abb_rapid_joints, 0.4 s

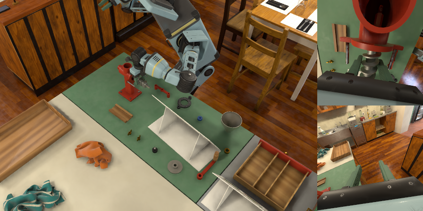R joints 84 49 -11 137 -127 99 38, 502 -284 365, 90 16 -40, 17 -98 0, 50. L joints 128 67 -85 121 -79 99 -11, 421 313 187, 1 -2 -100, -91 -41 0, 45. Torso joints 393. Base. Camera 743 1589 1501, -21 -61 -76, -94 33 0
T_ROB_R: MoveAbsJ [83.8,48.7,-11.0,136.6,-127.4,98.6,38.1], vmax, fine, tool0;
T_ROB_R: g_MoveTo 50.3;
T_ROB_L: MoveAbsJ [127.9,67.1,-84.6,120.9,-79.0,99.1,-10.9], vmax, fine, tool0;
T_ROB_L: g_MoveTo 44.9;
Set_torso [393.1];
Set_base [0.0,0.0,0.0];

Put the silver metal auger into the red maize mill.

T_ROB_R: MoveAbsJ [83.7,48.8,-10.8,136.6,-127.3,98.5,38.1], vmax, fine, tool0;
T_ROB_L: MoveAbsJ [128.3,66.9,-84.3,120.7,-78.6,99.4,-10.5], vmax, fine, tool0;
T_ROB_L: g_MoveTo 35.7;
Set_base [-0.1,0.2,0.0];
